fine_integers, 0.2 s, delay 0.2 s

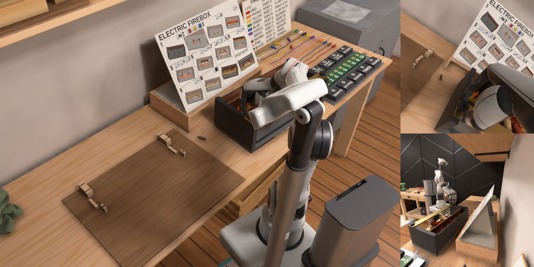R 451 -158 199, 2 4 -100, 99 14 2, 9, tips 13 46 177, 28 88 179, 9 64 99, -14 58 89, -31 57 80. Base. Camera -437 662 1199, 61 -40 -68, -54 -84 0
45104,-15796,19893,-20474,-23604,-676,854,1322,4622,17695,2839,8839,17885,894,6374,9870,-1384,5833,8870,-3073,5729,7968,0,0,0

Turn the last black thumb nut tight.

45047,-15772,19856,-20479,-23590,-659,1276,2147,4190,17679,2153,9204,17820,892,6365,9870,-1386,5831,8875,-3038,5732,7980,-10,4,0
